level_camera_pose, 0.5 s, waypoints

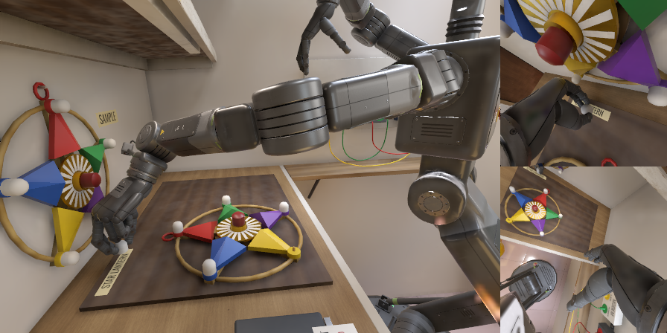R 214 -60 742, 40 91 -7, -89 41 23, 96, tips 15 -12 123, 21 106 124, 4 106 125, -13 107 122, -28 104 102. L -280 295 428, -5 100 0, 59 3 81, 17, tips 16 -31 125, 24 -62 125, 6 -63 125, -10 -40 60, -21 -39 54. Base. Camera 1211, -1 31 95, 100 4 0
R553485436540591493411541523096t500500500i500500500m500500500r500500500l500500500 L430574357495600500559503581017t500500500i500500500m500500500r500500500l500500500 B500500500

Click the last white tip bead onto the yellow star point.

R554485435540591493411540523096 L440566356496600501582503557002t500487496i499506498m500506498r500499497l500498497
